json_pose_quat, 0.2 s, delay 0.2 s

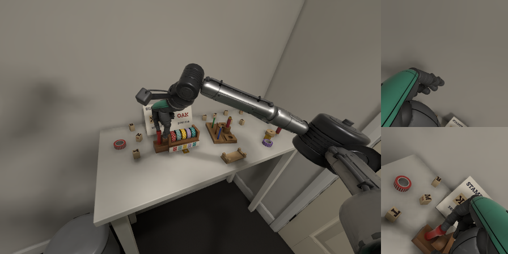R 574 -134 104, 1 0 -100, 97 25 1, 20, tips 15 23 124, 15 71 125, 6 44 74, -10 40 66, -22 39 60. L 454 80 414, 54 -78 -31, -80 -60 9, 96, tips 15 12 123, 21 -106 124, 4 -106 125, -13 -107 122, -28 -104 102. Base. Head -25 21. Camera 198 -39 385, 73 -40 -55, -41 -91 11
{"right": {"position": [0.574, -0.134, 0.104], "rotation": [0.001, 0.613, 0.790, 0.004], "gripper": 0.020, "thumb": [0.015, 0.023, 0.124], "index": [0.015, 0.071, 0.125], "middle": [0.006, 0.044, 0.074], "ring": [-0.010, 0.040, 0.066], "little": [-0.022, 0.039, 0.060]}, "left": {"position": [0.454, 0.080, 0.414], "rotation": [0.294, 0.736, -0.340, 0.506], "gripper": 0.096, "thumb": [0.015, 0.012, 0.123], "index": [0.021, -0.106, 0.124], "middle": [0.004, -0.106, 0.125], "ring": [-0.013, -0.107, 0.122], "little": [-0.028, -0.104, 0.102]}, "base": [0.000, 0.000, 0.000], "head": [-0.436, 0.358]}

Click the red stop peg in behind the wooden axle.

{"right": {"position": [0.573, -0.134, 0.089], "rotation": [-0.001, 0.614, 0.789, 0.000], "middle": [0.006, 0.044, 0.075], "little": [-0.021, 0.039, 0.060]}, "left": {"position": [0.455, 0.080, 0.413]}, "head": [-0.438, 0.357]}
